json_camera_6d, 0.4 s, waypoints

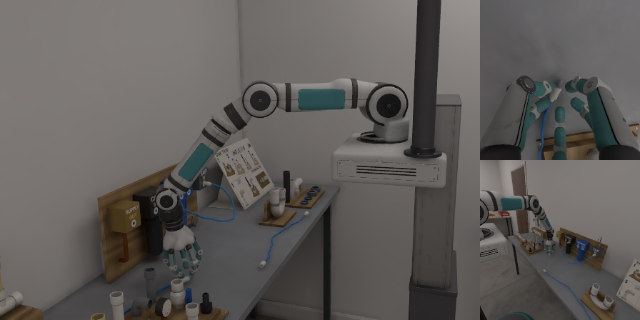R -172 348 1526, 19 94 29, 15 27 -95, 37, tips 0 -26 147, 25 -8 147, 16 21 147, -16 21 147, -24 -8 146. Base. Camera 711, -4 -98 -22
{"arm": {"position": [-0.172, 0.348, 1.526], "rotation": [0.969, -0.228, 0.093, 0.154, 0.266, -0.952], "gripper": 0.037, "thumb": [0.000, -0.026, 0.147], "index": [0.025, -0.008, 0.147], "middle": [0.016, 0.021, 0.147], "ring": [-0.016, 0.021, 0.147], "little": [-0.024, -0.008, 0.146]}, "base": [0.000, 0.000, 0.000]}

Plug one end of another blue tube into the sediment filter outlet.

{"arm": {"position": [-0.186, 0.305, 1.505], "rotation": [0.970, -0.229, 0.084, 0.146, 0.266, -0.953], "gripper": 0.037, "thumb": [0.000, -0.026, 0.147], "index": [0.025, -0.009, 0.147], "middle": [0.016, 0.022, 0.147], "ring": [-0.016, 0.022, 0.147], "little": [-0.024, -0.009, 0.146]}, "base": [0.000, 0.000, 0.000]}
